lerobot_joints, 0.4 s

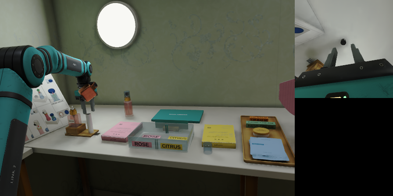R joints 43 32 71 0 77 128, 724 -611 814, 0 0 -100, 17 -99 0, 42. Camera -427 -98 1168, 75 -61 -25, -64 -76 -9
{"j1.pos": 42.7, "j2.pos": 31.9, "j3.pos": 70.8, "j4.pos": 0.1, "j5.pos": 76.9, "j6.pos": 127.8, "grip.pos": 38}

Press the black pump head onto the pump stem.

{"j1.pos": 42.8, "j2.pos": 32.7, "j3.pos": 73.7, "j4.pos": 0.1, "j5.pos": 73.2, "j6.pos": 127.7, "grip.pos": 38}
